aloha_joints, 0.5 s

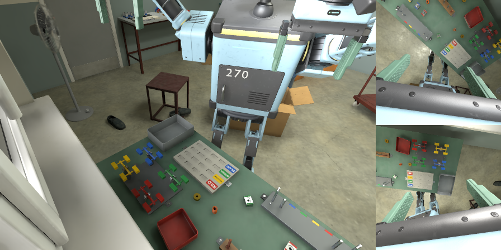R joints -3 142 36 80 136 -103 31, 413 -363 1383, 5 -2 -100, -18 -98 1, 110. L joints 134 16 -82 66 -67 116 -122, 474 98 1338, -1 0 -100, 0 -100 0, 110. Torso joints 493. Base. Camera 921 -23 1509, -74 -22 -64, -29 96 1
[2.333, 0.276, -1.429, 1.160, -1.176, 2.016, -2.129, 1.00, -0.047, 2.474, 0.630, 1.391, 2.376, -1.796, 0.538, 1.00, 0.493, 0.000, 0.000, 0.000]

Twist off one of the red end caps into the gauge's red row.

[2.335, 0.276, -1.429, 1.160, -1.176, 2.017, -2.128, 1.00, 0.176, 2.345, 0.386, 1.511, 2.334, -1.751, 0.638, 1.00, 0.493, 0.000, 0.000, 0.000]
